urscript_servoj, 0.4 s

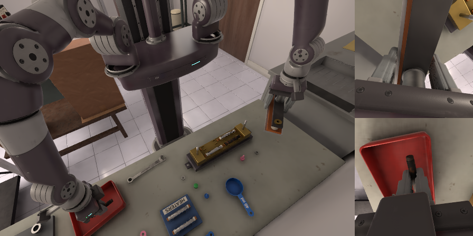R joints 39 51 30 77 0 22 -140, 386 -451 868, -1 0 -100, 98 19 -1, 11. L joints 12 28 32 98 -1 22 116, 415 266 966, 0 1 -100, -80 -60 0, 56. Torso joints 818. Base. Camera 632 -238 1436, -60 25 -76, 48 87 -9
servoj([0.6807, 0.8865, 0.5299, 1.3444, 0.0019, 0.3875, -2.4427]) # right
rq_move(225) # right
servoj([0.2115, 0.4883, 0.5637, 1.7128, -0.0155, 0.3780, 2.0213]) # left
rq_move(104) # left
set_torso([0.818])
set_base([0.000, 0.000, 0.0000])

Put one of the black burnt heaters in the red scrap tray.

servoj([0.6837, 0.9625, 0.5394, 1.2968, 0.0025, 0.3456, -2.4463]) # right
rq_move(255) # right
servoj([0.2110, 0.4785, 0.5611, 1.7190, -0.0167, 0.3837, 2.0228]) # left
rq_move(132) # left
